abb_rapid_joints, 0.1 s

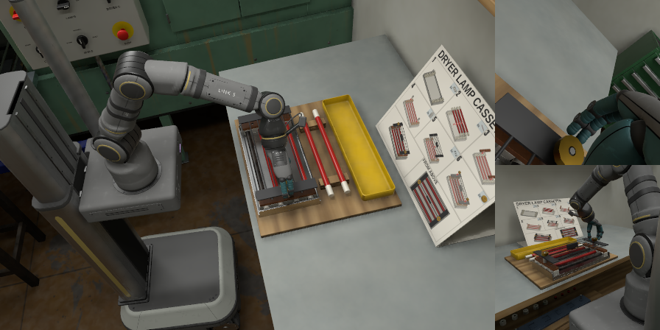R joints 21 24 15 97 -48 63 107, 489 -165 99, 1 2 -100, 0 -100 -2, 36, tips 13 15 104, 20 63 105, 6 63 105. Torso joints 521. Base. Camera 460 -816 1009, -6 63 -78, 99 -8 -13
MoveAbsJ [20.7,24.1,14.8,97.4,-48.1,63.2,106.9], vmax, fine, tool0;
g_MoveTo 35.8;
Set_thumb [12.8,15.0,104.1];
Set_index [19.8,63.2,105.2];
Set_middle [5.7,63.5,105.0];
Set_torso [521.2];
Set_base [0.0,0.0,0.0];

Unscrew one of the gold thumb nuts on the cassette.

MoveAbsJ [15.4,37.9,10.5,76.1,-38.1,87.6,127.3], vmax, fine, tool0;
g_MoveTo 34.4;
Set_thumb [12.8,16.0,104.1];
Set_index [19.6,62.9,105.4];
Set_middle [5.7,62.7,105.0];
Set_base [0.2,-0.1,0.0];
